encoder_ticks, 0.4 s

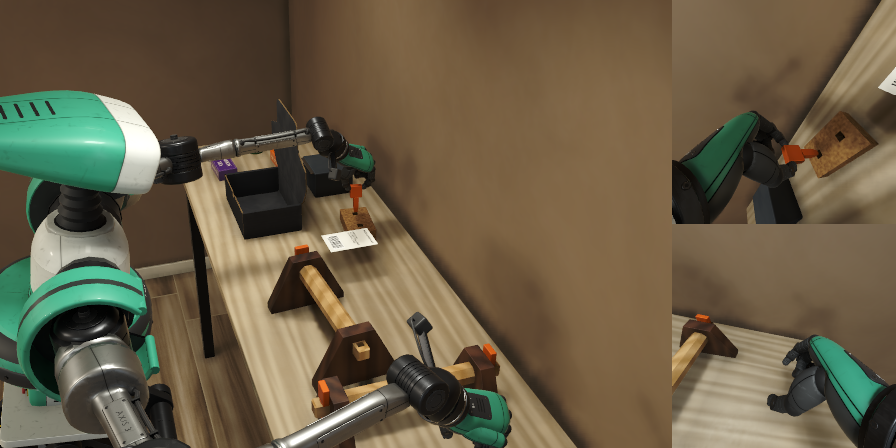R joints 101 84 -89 100 -91 51 -142, 556 -385 188, 8 37 -93, 97 -23 0, 34, tips 16 13 125, 15 80 125, 6 44 75, -10 40 66, -21 39 60. L joints 80 52 -64 54 54 -53 -8, 687 525 114, 5 43 -90, -99 10 0, 13, tips 15 -27 124, 16 -66 126, 7 -43 67, -10 -40 60, -21 -40 54. Torso joints 224. Base. Camera 122 -1108 1022, 26 82 -51, 95 -30 0
3201,3004,1031,3187,1008,2632,427,34,16,13,125,15,80,125,6,44,75,-10,40,66,-21,39,60,2961,2639,1317,2667,2663,1449,1952,13,15,-27,124,16,-66,126,7,-43,67,-10,-40,60,-21,-40,54,224,0,0,2048

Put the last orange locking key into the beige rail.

3200,3004,1030,3186,1008,2631,427,34,15,13,125,15,81,126,6,44,75,-10,40,66,-21,39,60,2990,2643,1316,2687,2664,1411,1956,0,16,-40,121,17,-51,122,7,-44,64,-10,-41,57,-22,-41,51,225,0,0,2048
